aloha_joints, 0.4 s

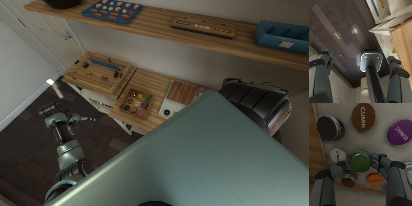R joints -27 61 50 78 -52 -82, 154 -737 908, -9 -9 -99, 74 66 -13, 45, tips 0 -31 145, 12 31 147, -12 31 147. L joints 24 0 77 0 -101 90, 545 236 1009, 0 0 -100, 0 -100 0, 126, tips 0 75 145, 12 -74 147, -12 -74 147. Torso joints 944. Base. Camera 106 -40 1687, 39 -28 -88, -58 -82 0
[0.418, 0.001, 1.347, 0.000, -1.765, 1.570, 1.00, 0.000, 0.075, 0.145, 0.012, -0.074, 0.147, -0.012, -0.074, 0.147, -0.469, 1.060, 0.869, 1.354, -0.901, -1.434, 0.36, 0.000, -0.031, 0.145, 0.012, 0.031, 0.147, -0.012, 0.031, 0.147, 0.944, 0.000, 0.000, 0.000]

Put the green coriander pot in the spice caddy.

[0.421, 0.002, 1.341, 0.001, -1.763, 1.570, 1.00, 0.000, 0.075, 0.145, 0.012, -0.074, 0.147, -0.012, -0.074, 0.147, -0.863, 1.360, 1.273, 1.541, -0.742, -1.119, 0.24, 0.000, -0.021, 0.144, 0.012, 0.023, 0.145, -0.012, 0.022, 0.145, 0.944, 0.000, 0.000, 0.000]
